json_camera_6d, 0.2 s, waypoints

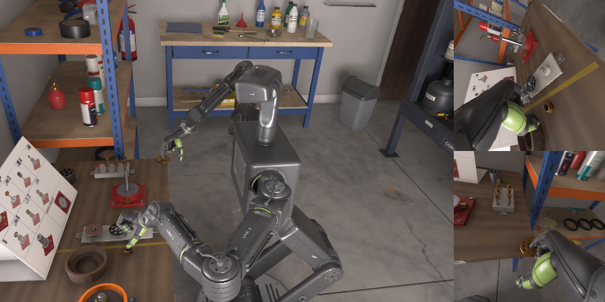R -251 30 1717, -7 99 16, -95 -11 30, 47, tips 15 5 125, 15 89 126, 6 44 75, -10 40 67, -22 39 60. L -326 288 1231, -52 81 26, 41 51 -75, 24, tips 15 -20 124, 15 -74 126, 7 -43 74, -10 -40 66, -21 -39 59. Base. Camera 992, 6 -84 -54
{"right": {"position": [-0.251, 0.030, 1.717], "rotation": [-0.314, 0.128, -0.941, -0.947, -0.114, 0.300], "gripper": 0.047, "thumb": [0.015, 0.005, 0.125], "index": [0.015, 0.089, 0.126], "middle": [0.006, 0.044, 0.075], "ring": [-0.010, 0.040, 0.067], "little": [-0.022, 0.039, 0.060]}, "left": {"position": [-0.326, 0.288, 1.231], "rotation": [0.744, 0.287, 0.604, 0.414, 0.511, -0.753], "gripper": 0.024, "thumb": [0.015, -0.020, 0.124], "index": [0.015, -0.074, 0.126], "middle": [0.007, -0.043, 0.074], "ring": [-0.010, -0.040, 0.066], "little": [-0.021, -0.039, 0.059]}, "base": [0.000, 0.000, 0.000]}

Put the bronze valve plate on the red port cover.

{"right": {"position": [-0.250, 0.019, 1.710], "rotation": [-0.319, 0.118, -0.941, -0.945, -0.120, 0.305], "gripper": 0.047, "thumb": [0.015, 0.004, 0.125], "index": [0.015, 0.089, 0.126], "middle": [0.007, 0.044, 0.074], "ring": [-0.010, 0.040, 0.066], "little": [-0.021, 0.040, 0.059]}, "left": {"position": [-0.326, 0.288, 1.231], "rotation": [0.744, 0.286, 0.604, 0.414, 0.512, -0.753], "gripper": 0.024, "thumb": [0.015, -0.020, 0.124], "index": [0.015, -0.074, 0.125], "middle": [0.006, -0.043, 0.074], "ring": [-0.010, -0.040, 0.066], "little": [-0.021, -0.039, 0.060]}, "base": [0.000, 0.000, 0.000]}
